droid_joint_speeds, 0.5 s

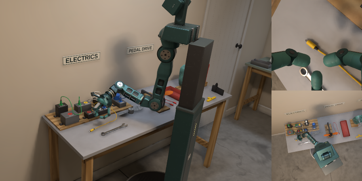R joints -14 -2 113 61 -75 117, 397 238 878, 14 49 -86, -15 -85 -50, 24, tips 0 -20 136, 18 10 136, -18 10 136. Torso joints 689. Base. Camera -481 1516 1773, 40 -82 -41, -88 -47 9

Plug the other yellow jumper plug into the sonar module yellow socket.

[-0.09, 0.01, -0.26, 0.13, 0.16, -0.18, 0.84, 0.000, 0.000, 0.000, 0.000, 0.000, 0.000, 0.000, 0.000, 0.000, 0.000, 0.000, 0.000, 0.000]
